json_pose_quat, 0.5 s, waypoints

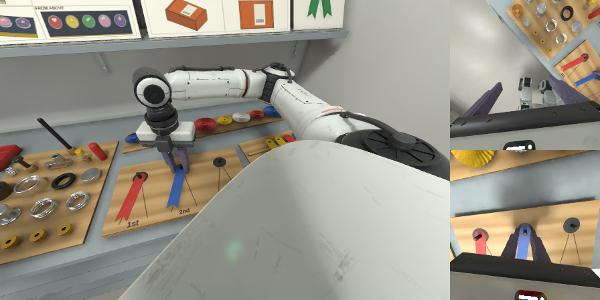R 409 -202 32, 0 0 -100, -79 -61 0, 29. L 382 198 247, 0 0 -100, 30 -95 0, 128. Base. Head -52 46. Camera 120 -63 414, 43 -55 -72, -78 -62 0
{"right": {"position": [0.409, -0.202, 0.032], "rotation": [0.002, 0.897, -0.443, 0.001], "gripper": 0.029}, "left": {"position": [0.382, 0.198, 0.247], "rotation": [0.002, 0.988, 0.153, -0.002], "gripper": 0.128}, "base": [0.000, 0.000, 0.000], "head": [-0.902, 0.801]}

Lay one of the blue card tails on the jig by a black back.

{"right": {"position": [0.409, -0.202, 0.034], "gripper": 0.043}, "head": [-0.901, 0.800]}
